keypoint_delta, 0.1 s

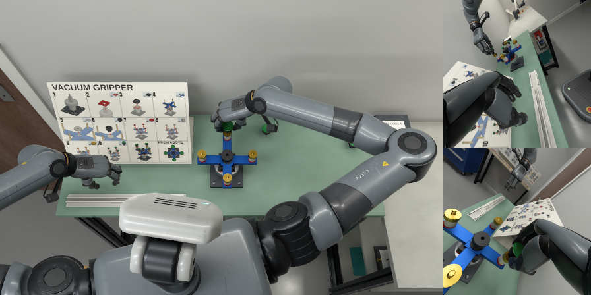R 22 960 553, -9 99 8, -100 -9 0, 24, tips 17 27 123, 25 68 125, 6 68 124, -13 41 60. L -338 988 382, 0 100 -1, -94 0 -34, 36, tips 17 -20 124, 26 -72 124, 6 -73 124, -13 -41 67. Camera 1141, 0 89 45, 100 0 0

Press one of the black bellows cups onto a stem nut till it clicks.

R500502500485499500515502500t502513496i500493498m500495498r500500500 L500500500504500501496500498t500500500i500500500m500499500r500500500
